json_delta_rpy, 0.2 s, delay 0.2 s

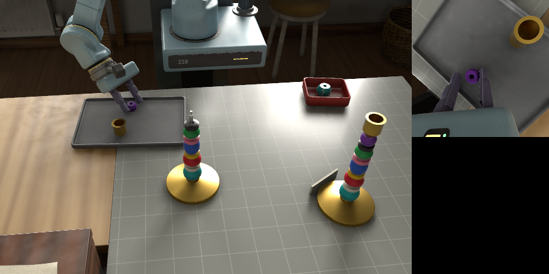R 466 -203 23, 42 45 -79, 74 -68 0, 36. Camera 1293 -91 656, -74 8 -67, 10 100 0

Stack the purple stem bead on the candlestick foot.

{"arm": {"grip": 0.00}}
